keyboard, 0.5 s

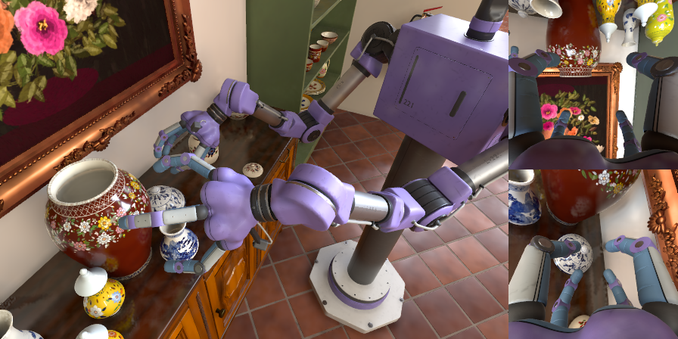R -247 604 673, -72 59 -36, -45 -1 89, 70, tips 0 -45 179, 45 0 179, 0 45 179, -45 0 179. L -157 442 338, -91 38 16, 14 65 -74, 160, tips 0 90 179, 89 -1 179, 0 -90 179, -90 0 179. Camera 1701, 0 69 72, 100 0 0

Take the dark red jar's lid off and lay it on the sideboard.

R> d8 r24 w3 i22 q18 j11 x1
